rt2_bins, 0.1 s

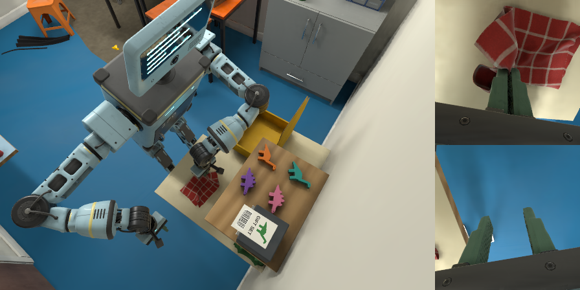R 342 -417 885, 18 0 -98, 0 -100 0, 40. L 318 -96 868, -1 1 -100, -11 -99 0, 3. Base. Camera 639 -373 1936, -30 35 -89, 80 59 -3

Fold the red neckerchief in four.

0 128 128 128 128 128 128 163 128 128 128 128 128 128 243 128 128 128
